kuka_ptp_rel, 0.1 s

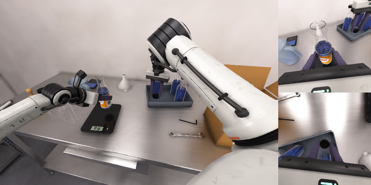R joints 113 2 135 61 44 67 -166, 553 -449 73, -1 0 -100, 85 53 -1, 40. L joints 82 9 -85 70 -108 38 11, 641 -152 131, 47 -65 -60, -81 -59 0, 57. Torso joints 385. Camera 144 -48 491, 68 -45 -58, -55 -83 0

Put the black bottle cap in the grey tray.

R: PTP_REL {A1 -1.28, A2 0.25, A3 0.50, A4 -0.25, A5 0.44, A6 -1.12, A7 -0.09}
R: GRIP(30.3)
L: PTP_REL {A1 -0.73, A2 0.36, A3 -0.24, A4 -0.07, A5 -0.40, A6 -0.72, A7 -0.15}
L: GRIP(47.5)
